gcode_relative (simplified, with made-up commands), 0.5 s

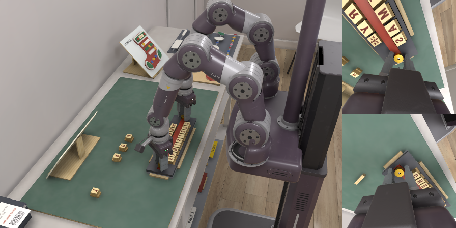R 362 -116 50, 1 -1 -100, -85 53 -1, 31. L 365 189 50, 0 -1 -100, -75 66 -1, 31. Base. Camera 27 1084 991, 25 -76 -60, -96 -29 -2

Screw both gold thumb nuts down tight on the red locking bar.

T1 G91 G1 X0.2 Y0.4 Z0.4 A0.0 B0.6 C56.2 S30.6
T2 G91 G1 X0.2 Y0.2 Z-0.5 A0.3 B0.4 C56.2 S30.7
